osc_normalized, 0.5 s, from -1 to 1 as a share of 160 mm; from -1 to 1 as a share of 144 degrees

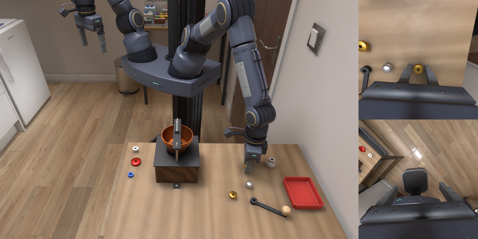R 367 -87 1129, 0 0 -100, 0 -100 0, 110. L 297 599 835, 0 0 -100, -90 -45 0, 35. Base. Camera 924 778 1500, -63 -49 -61, -61 79 0

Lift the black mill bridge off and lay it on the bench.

[0.000, 0.000, 0.000, 0.000, 0.000, 0.000, -1.00, 0.014, -0.011, 0.254, -0.001, 0.001, -0.026, 0.33, 0.000, 0.000, 0.000]
